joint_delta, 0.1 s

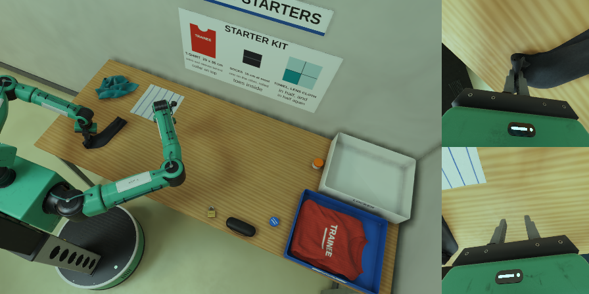R joints 90 50 -93 88 90 -85 40, 652 -324 968, 1 1 -100, -3 -100 -1, 40. L joints 93 25 -113 107 93 -85 110, 476 120 880, -16 27 -95, 46 -83 -31, 7. Torso joints 646. Base. Camera -30 -878 2303, 46 15 -88, 37 -93 3

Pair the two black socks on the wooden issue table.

L493437490428544436487500 B500500500
